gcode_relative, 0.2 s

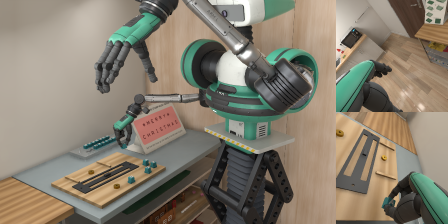R 218 -558 91, 0 1 -100, 100 -3 0, 5, tips 15 33 124, 16 60 125, 7 44 63, -10 42 56, -22 41 51. L 561 249 575, 0 0 -100, -100 0 0, 96, tips 15 12 123, 21 -106 124, 4 -106 125, -13 -107 122, -28 -104 102. Base. Camera 875 902 728, -51 -81 -29, -84 54 -3

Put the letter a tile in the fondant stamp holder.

T1 G91 G1 X17.5 Y-32.3 Z4.2 A0.1 B0.0 C-12.0 S0.0
